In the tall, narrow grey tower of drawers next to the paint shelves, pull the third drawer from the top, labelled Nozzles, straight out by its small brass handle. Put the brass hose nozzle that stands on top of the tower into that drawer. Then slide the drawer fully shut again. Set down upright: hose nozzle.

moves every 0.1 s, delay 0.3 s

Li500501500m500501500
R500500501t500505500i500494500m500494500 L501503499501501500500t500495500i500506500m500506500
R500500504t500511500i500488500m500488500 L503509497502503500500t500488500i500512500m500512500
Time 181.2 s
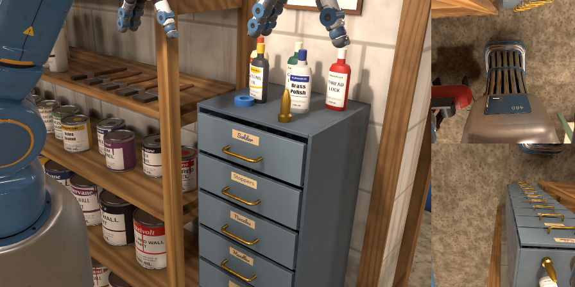C523 R532524421500600500426500567115t500428616i515570617m485570617e468474378 L464533490500600500575500433115t500572616i515429617m485429617e390474470

R501500507t500511500i500489500m500489500 L505518495504507500500t500488500i500511500m500511500
R502500510501500499500t500510499i500490499m500490499 L508526494506510500500t500489499i500511499m500511499
R502500514t500510499i500490499m500490499 L511533492507513501500t500490499i500511499m500511499
R502501517501500499500t500511500i500489500m500489500 L513539491508515501500t500489500i500511500m500511500
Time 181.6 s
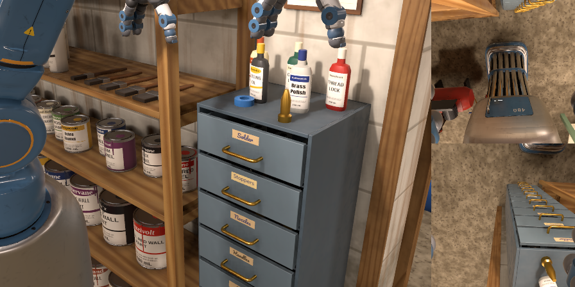C523 R532525422500600500426500567105t500435617i515562618m485562618e468474378 L465536489500600502572502431105t500565617i515438618m485438618e390474470

R503502520501500499500t500511500i500488500m500488500 L513541490509515500500t500488500i500512500m500512500
R503504524501500499500t500512500i500488500m500488500 L513542490510515500500t500488500i500512500m500512500
R503505526502500499500t500511500i500488500m500488500 L513542490510516500500t500488500i500512500m500512500
R503506526502500499500t500511500i500488500m500488500 L513541491509516500500t500488500i500512500m500512500
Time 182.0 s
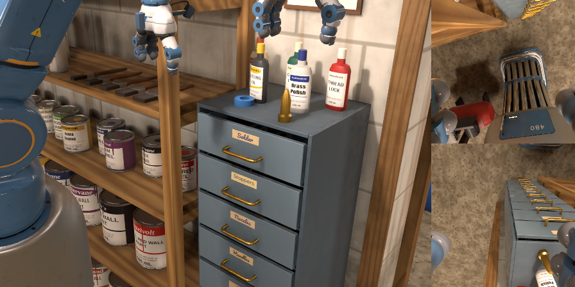C523 R533525429501600501426500567081t500447616i515551617m485551617e470476381 L471552486500599514557511418080t500552616i515450617m485450617e396476469

R502507526502499498500t500512500i500488500m500488500 L512541491509515500500t500488500i500512500m500512500
R502509526t500502500i500499500m500499500 L512542490509515500500t500488500i500512500m500512500
R502510525501500499500t500505499i500497499m500497499 L513542490509516500500t500498500i500501500m500501500
R502511524502500498500t500505500i500496500m500496500 L513541490509516500500t500496499i500504499m500504499e527517485
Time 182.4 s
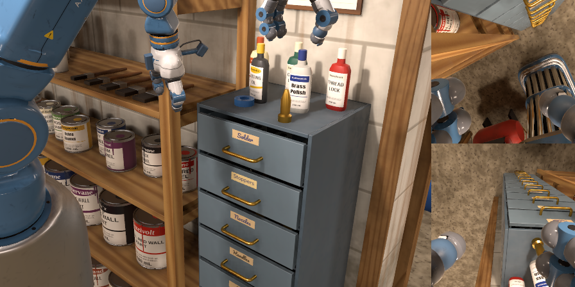C523 R535527440503600504426500567056t500459616i515538618m485538618e474478387 L477570482505596527536524410054t500539616i515463618m485463618e405480465

R502513524502500498500t500503499i500497499m500497499 L513541490509515500500t500495500i500505500m500505500e527519482
R501514524502500499500t500504499i500496499m500496499 L512541490509515500500t500497499i500502499m500502499e528522477
R501514523502500499500t500501500i500499500m500499500 L512542490510516500500t500496499i500503499m500503499e528525473
R501515522502500498500t500503500i500498500m500498500 L513541491510516500500t500499500i500501500m500501500e527527470
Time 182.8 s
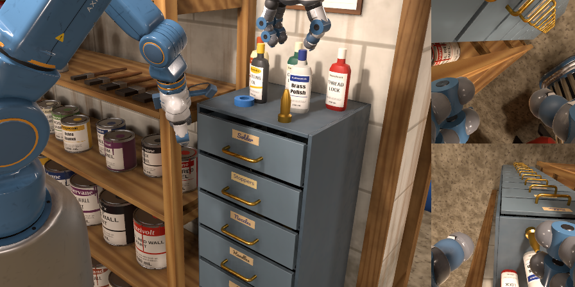C523 R536532451505600506425500566045t500465616i515533617m485533617e477481394 L482589477512592538513537408041t500532616i515469617m485469617e417486459

R501516522t500501501 L513541491509516500500t500498500i500502500m500502500e526531466
R500517521501500499500t500501500i500499500m500499500 L513541491509515500500i500501501m500501501
R500518521502500498500t500504499i500497500m500497500 L514541493509515500500t500499500
R500518520t500499500i500500501m500500501 L515541495509516500500t500497499i500502499m500502499
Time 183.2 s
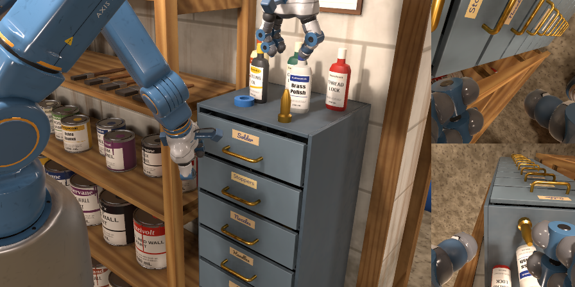C523 R536539462507599508425500566041t500468616i515531617m485531617e480484400 L488608473521586547491549414034t500528615i515472617m485472617e429497448

R499519519502500499500t500499500 L516541497510516500500t500499500i500501500m500501500
R499519518502499499500i500501500m500501500 L517541499510515499500t500497499i500503499m500503499e512550469
R499517516501499498500 L518540503509515499500t500501500i500501500m500501500e511550485
R499515515501500498500 L518540507509516500500t500498499i500502499m500502499e511545508
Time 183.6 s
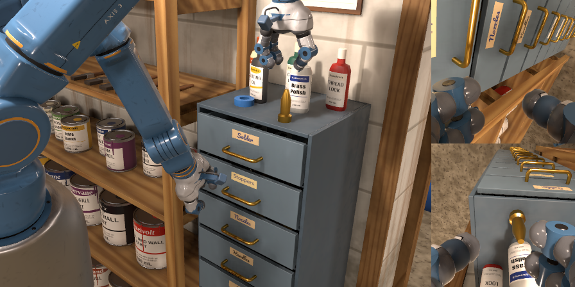C523 R537547471509599510425500566038t500469616i515530617m485530617e482488406 L494627470532579552471560426031t500527615i515473617m485473617e439514432

R499513512 L519537510507513500500t500502501i500500501m500500501e510538527
R499512510501500500500 L520533513504507499500t500501501e508536534
R500509507 L517526513502503499500e504529529
R500505504501500499500 L512517511
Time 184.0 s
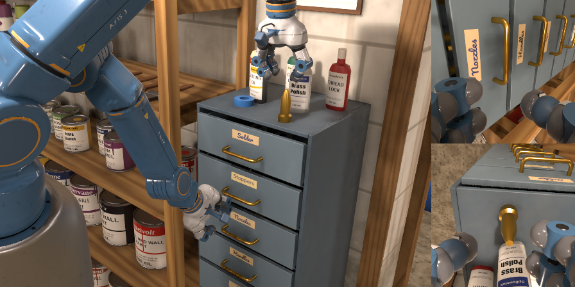C523 R536555478511599512425500566040t500468616i515531617m485531617e483491410 L501645472544573553455569443028t500526615i515475617m485475617e444536426

R499502501 L507508507
hold
hold
hold
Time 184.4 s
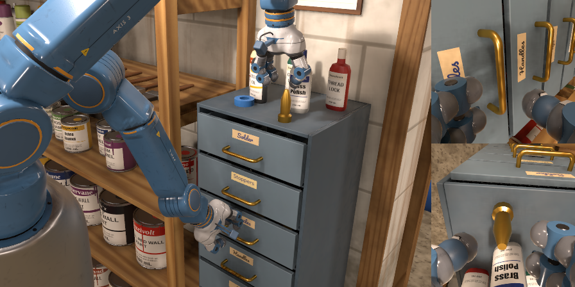C523 R537558481512598513425500566040t500468616i515531617m485531617e484494413 L508656477546571553453570447030t500527616i515474618m485474618e446549437

hold
hold
L500499500
hold
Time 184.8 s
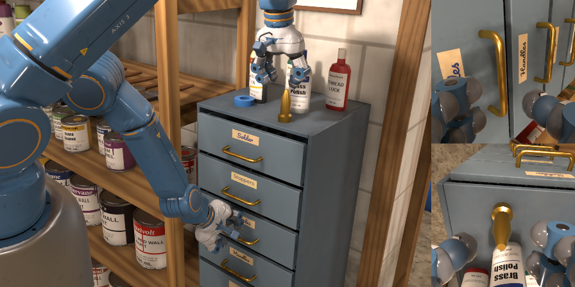C523 R536559481512598513425500566040t500468616i515531617m485531617e484494413 L508656477546571553453570447030t500527616i515474618m485474618e446550437

hold
R500499500 L500500500i500502500m500502500
R504499503t500503500i500498500m500498500 L502502502t500495500i500506500m500506500
R508501507t500502500 L503505504
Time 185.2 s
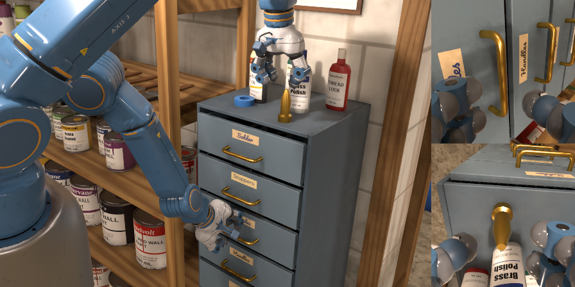C523 R536558481512598513425500566040t500468616i515531617m485531617e484494413 L508656477546571553453571447030t500527616i515474618m485474618e446550438

R509510509 L506509507t500497500i500502499m500502499
R509520508i500499500m500499500 L507511509t500497499i500504499m500504499
R506526505t500503499i500498499m500498499 L508512509t500498500i500501500m500501500
R502526501t500504500i500496500m500496500 L508512508t500497500i500503500m500503500
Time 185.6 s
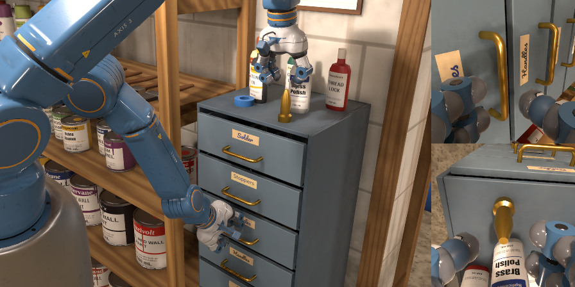C523 R539559483512598513425500566037t500470616i515529617m485529617e485496415 L509657479546571553453571447022t500523616i515478618m485478618e446551438

R499521499t500504500 L506509506500501499500t500496500i500505500m500505500
R499515499500501500500t500504501i500496501m500496501 L503506504t500495500i500505500m500505500
R499507500t500504500i500496500m500496500 Lt500495500i500506500m500506500
Rt500504500i500495500m500495500 L501501501t500495500i500507502m500507502
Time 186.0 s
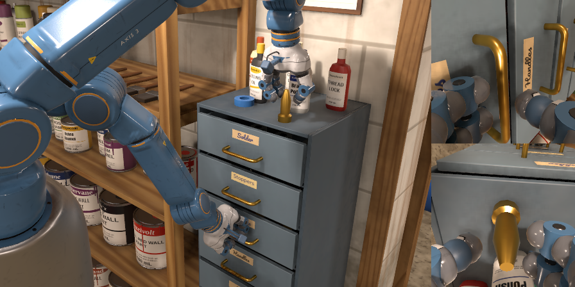C523 R541570485512598513425500566032t500472615i515527617m485527617e487501418 L513663483546571553453570447018t500521616i515481618m485481618e446559443

Rt500505500i500495500m500495500 Lt500495500i500507502m500507502
Rt500505500i500495500m500495500 Lt500495500i500508500m500508500
Rt500505500i500495500m500495500 Lt500495500
Rt500505500i500495500m500495500 Lt500499499i500503499m500502499
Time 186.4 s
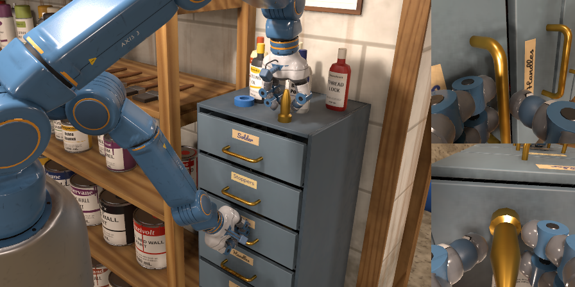C523 R541573485512599513426500567024t500476616i515523617m485523617e488502418 L514664484547571553453571447007t500516616i515486620m485486620e445562444

Rt500505500i500495500m500495500 Lt500497497i500504498m500504498
Rt500499500i500494500m500498500 Lt500494496i500506497m500505497
Rt500502499i500498499m500498499 L499499499t500494496
Rt500504497i499497497m501496497 Lm500505498
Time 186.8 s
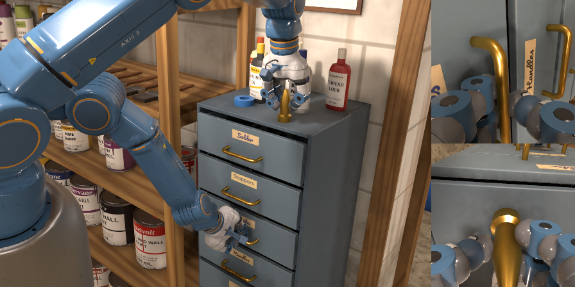C523 R541573485512598513425500567015t500481616i515518618m485518618e488502418 L514664484547571553453571447002t500514617i515489621m485489620e445562444

Rt500507496i499497497m501495497 Lt500494496
Rt500505497i499498498m501497498
Rt500505498i499497499m501496499 Li500505498
Rm501496498
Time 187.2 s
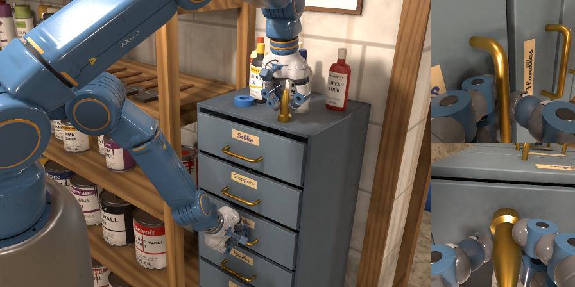C523 R541573485512599513425500567013t500481616i516516617m484517617e488502418 L514664484547571553453571447000t500513616i515490620m485490620e445562444

hold
hold
hold
hold
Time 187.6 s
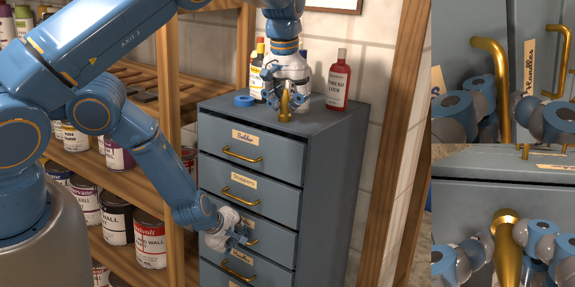C523 R541573485512599513425500567012t500482616i516517617m484517618e488502418 L514664484547571553453571447000t500513615i515490620m485491620e445562444

Rt500505498i498496498 L499498499
Rm502495498 L499497499
hold
R499499499t500505497
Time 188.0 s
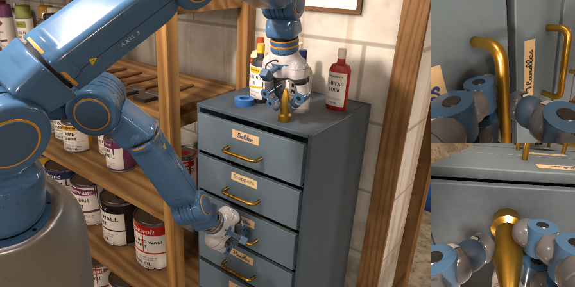C523 R541573485512599513425500567012t500482616i516517617m484517617e488502418 L514664484547571553453571447000t500513615i515490620m485491620e445562444

hold
hold
R499494499t500506497 L496497495
R498489498m502494497 L491497490
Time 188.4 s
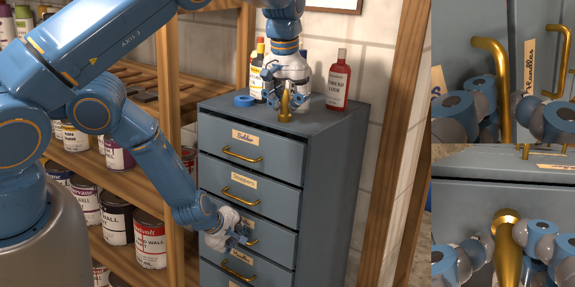C523 R541573485512599513425500567012t500482616i516517617m484517618e488502418 L514664484547571553453571447001t500514616i515491620m485491620e445562444

R495482496 L485497483
R491477492 L480498478e502487493
R483481484 L476498473e501482501
R476489478 L474498470e501483504
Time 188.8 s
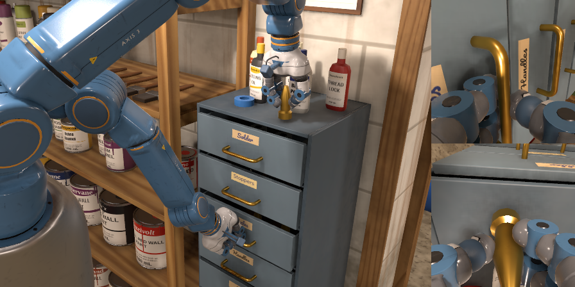C523 R541570485512599513425500567012t500483615i516517617m484517618e488502418 L511664481547571553453571447001t500514616i515491620m485491620e445560442

R472496474 L473498469e501487506
R472499473 L473498469e500489507
R472501473 L473498469e500493508
R473502475 L474498470e500495504
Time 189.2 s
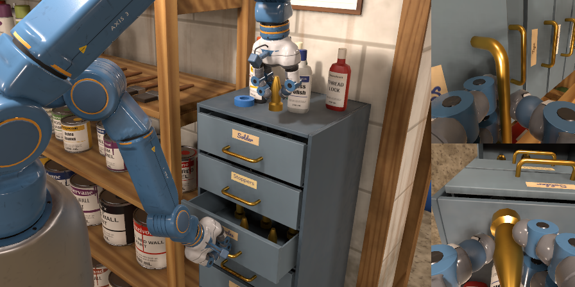C523 R533564478512598513425500567012t500483615i516517617m484517618e484492411 L501664470547571553453571447001t500514616i515491620m485491620e446554441

R475502477 L476498472e500498503
R479501480 L479498476e500500501
R485500485 L485498482
R490499491i497495497 L490498488
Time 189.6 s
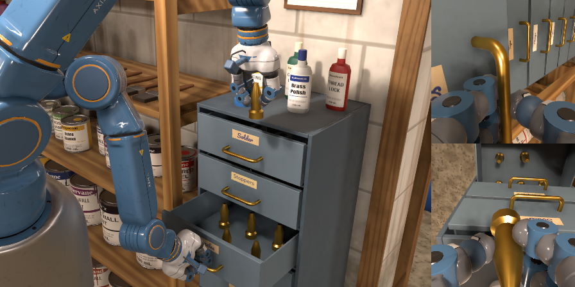C523 R521565467512598513425500567012t500483615i516517617m484517618e477482400 L490664457547571553453571447001t500514616i515491620m485491620e446552443

R495500496 L495498494
R498500498 L498498497
hold
hold
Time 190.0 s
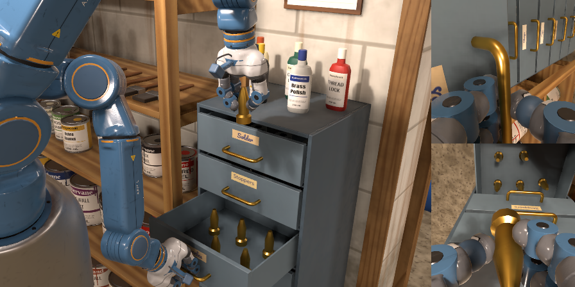C523 R515565461512598513425500567012t500483615i516516617m484517617e473479394 L484664450547571553453571447001t500514616i515491620m485491620e446552443

R495502503500498500500
R490508508500496500500
R484515514500493500500
R479522519500490500500
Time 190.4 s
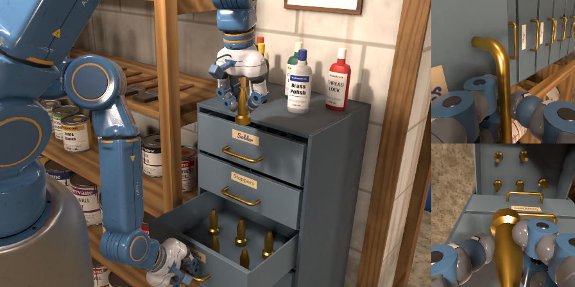C523 R515566461512598513425500566012t500483615i515516617m484517617e473478394 L484664450547571553453571447001t500514616i515491620m485491620e446552442

R476528521500488500500
R474533523501487500500
R475537522501487500500
R476540520500487500500
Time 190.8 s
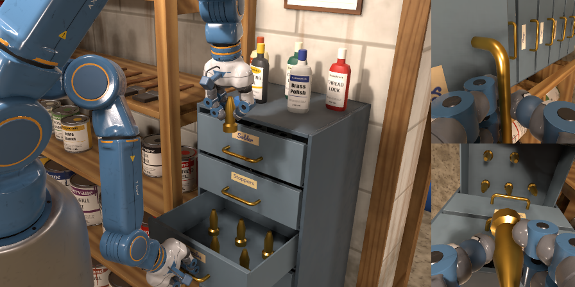C523 R508574468510599514418500557012t500483615i515516617m484517617e475480399 L483664450547571553453571447001t500514616i515491620m485491620e446552442

R479542518500486500500i497496498m503494497
R482544516500486500500 Lm501503499
R486545513501487500500
R488546510501487500500
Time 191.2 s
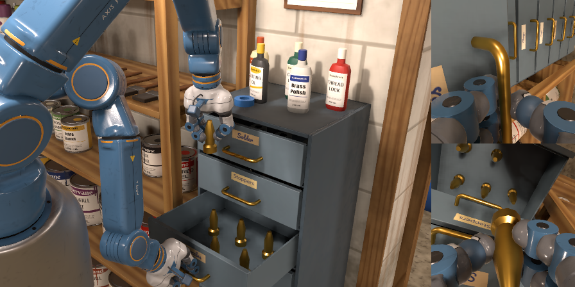C523 R497591478507599516408500539012t500483615i515516617m484517617e478487410 L483664450547571553453571447001t500514616i515491620m485491620e446552442

R490548507500487500500
R493549505500487500500
R496550502501487500500
R498550500501487500500 L500498499
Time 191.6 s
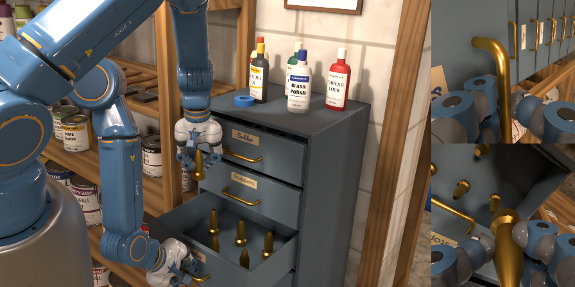C523 R491612484503599517402500519012t500483615i515517617m484517617e482498423 L483664450547571553453571447001t500514616i515491620m485491620e446552442

R499550499501489500500
R500549499500493499500
R500545499500496499500
R500539500
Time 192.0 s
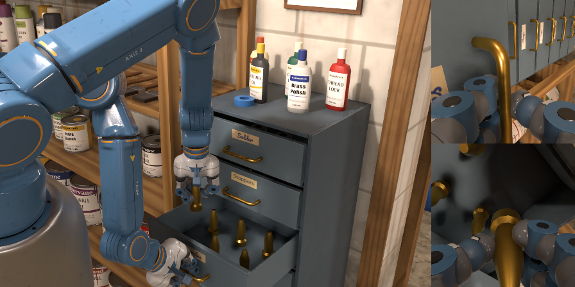C523 R490635485499599517400499499012t500483615i515517617m484517617e486515432 L484664450547571553453571447001t500514616i515491620m485491620e446552442

R500530499
R500521499
R500514499
R500510499
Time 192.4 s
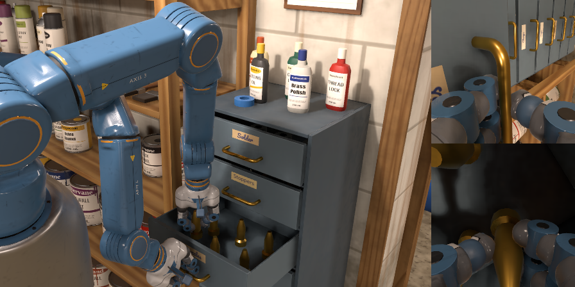C523 R490654485499599517400500494012t500483615i515517617m484517617e488531439 L484664450547571553453571447001t500514616i515491620m485491620e446552442

R499505499
hold
hold
Li502504498m499503498
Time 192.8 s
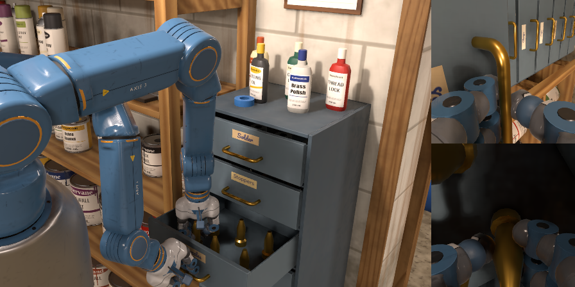C523 R490661485499599517400500494012t500483615i515517617m484517617e487538441 L484664450547571553453571447001t500514616i515491620m485491620e446552442

R500500500t500504499i498497499m502495498
Rt500501499i499499499m501498499
Rt500499500i500501500m500501500
Ri500501500
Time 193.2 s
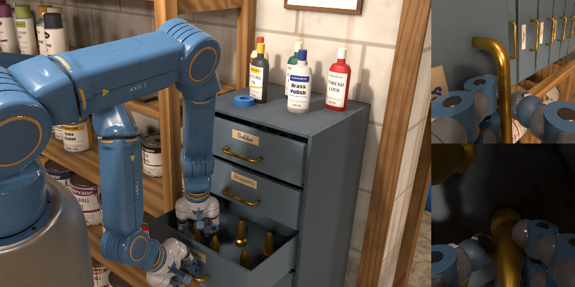C523 R490661485499599517400500494012t500483615i515517617m484517617e487538441 L484664450547571553453571447001t500514616i515491620m485491620e446552442

Rt500498500i500502500m500502500
Rt500498500i499503500m501503500
Rt500494500i499507500m501506500
Rt500492500i499509500m501508500
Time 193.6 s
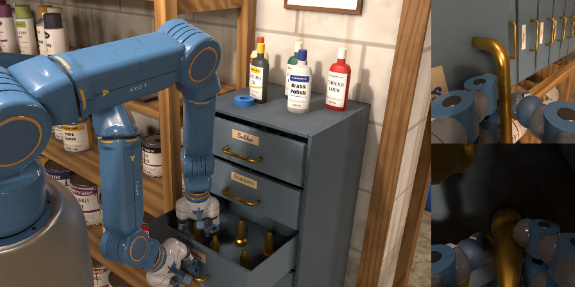C523 R490661485499599517400500494014t500481616i516518617m484518618e487538441 L484664450547571553453571447001t500514616i516491620m484491620e446552442

Ri500507500 Li500503498m501502499
hold
Rm500502500
hold
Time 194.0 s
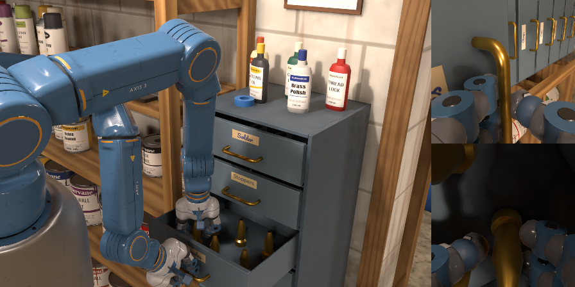C523 R490661485499599517400500494026t500475616i515524617m485524617e487538441 L484664450547571553453571447001t500514616i516491620m484491620e446552442

R499498499
R499493499
R500487500
R500478500
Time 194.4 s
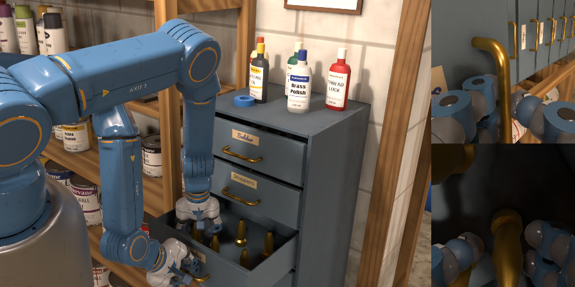C523 R490661485499599517400500494032t500472616i515526617m485526617e487538441 L484664450547571553453571447001t500514616i515491620m485491620e446552442

R499471499
R499468500
R500469500 Lt500492496
R500476500
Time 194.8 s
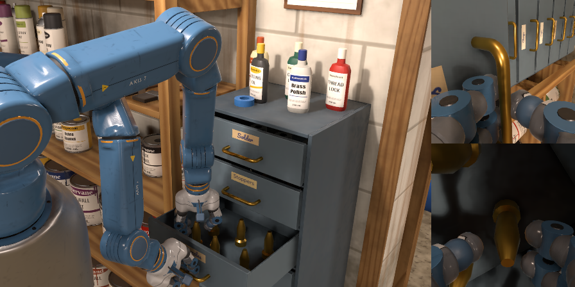C523 R490653485499598517400500494032t500472616i515527617m485526617e487533440 L484664450547571553453571447001t500514616i515491619m485491620e446552442

R500484499
R499492499
hold
hold
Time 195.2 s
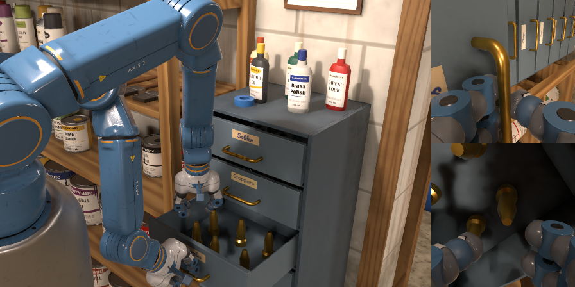C523 R490642485499598517400500494032t500472616i515527617m485526617e488523436 L484664450547571553453571447001t500514616i515491620m485491620e446552442

hold
R501493497t500494500i500506500m500506500
R504486494t500489500i500511500m500511500 L500497500
R509478487t500484500i500516500m500516500 L503497503
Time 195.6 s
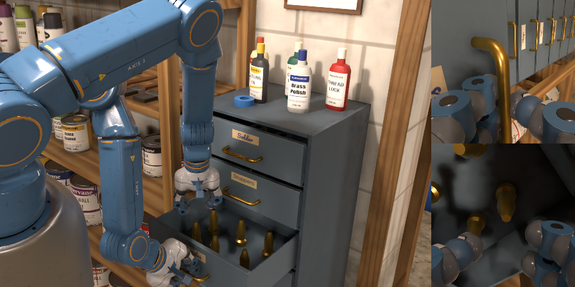C523 R490641485499599517400500494032t500472616i515527617m485526617e488521435 L483664450547571553453571447001t500514616i515491620m485491620e446552442

R513473480t500485500i500515500m500515500 L508498508
R519471472 L514498515t500492495
R523472466 L518498520
R526475463 L522498524
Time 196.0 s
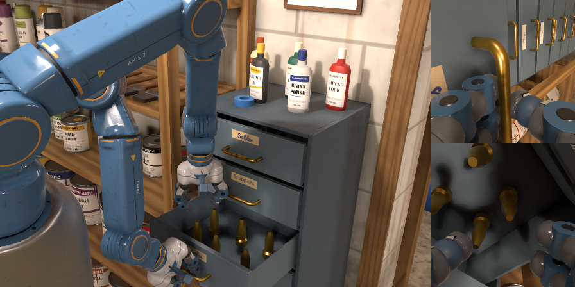C523 R493633481499598517400500494053t500461616i515537617m485537618e489517430 L484664451547571553453571447001t500514616i515491620m485491620e446552443

R527479461m500502500 L524497526
R527482460 L524497527
R528484459 L524497526500500500500i500503499
R528487458 L523497526
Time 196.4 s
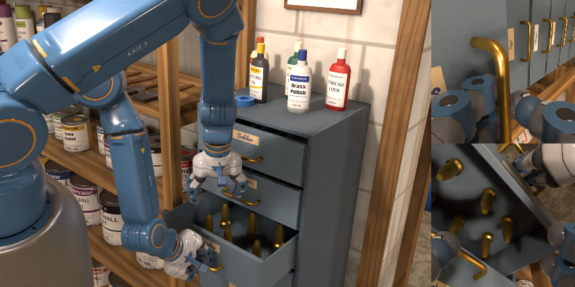C523 R503622466499598517400500494068t500454616i515545617m485544618e494507414 L493664460547571553453571447000t500514616i515491620m485491620e446553448

R529489458 L523497526
R529490459 L522498524
R529490459 L520498522
R526492462 L516497518
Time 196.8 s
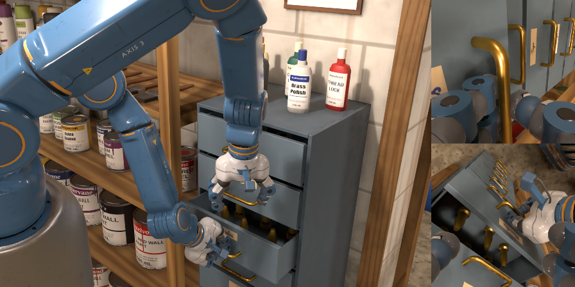C523 R516615448499599517400500494069t500453616i515545617m485545618e497502395 L504664473547571553453571447001t500514616i515490620m485491620e445556454

R522494466 L512497513
R516496475 L508498509
R510497484 L505497506
R505499493 L503497503
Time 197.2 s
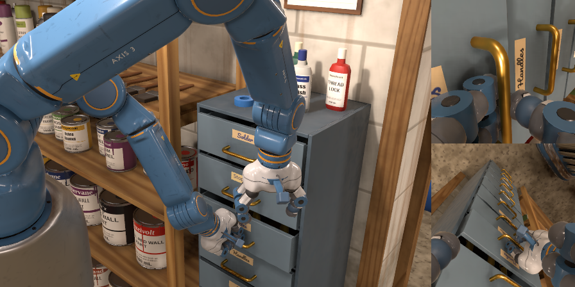C523 R528612431499598517400500494069t500453616i515545617m485545618e498502379 L512664482547571553453571447001t500514616i515491620m485491620e444560457

R501499498
hold
hold
Lt500494497m500501500
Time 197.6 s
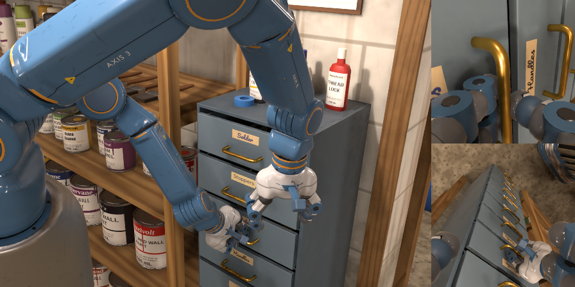C523 R532611425499598517400500494069t500453616i515545617m485545618e497502373 L514664484547571553453571447001t500514616i515491620m485491620e443563459

Lt500498499i500501500
Lt500501500i500499499m500499499
Li500495499m500497497
Lt500501499i500497497m500495498
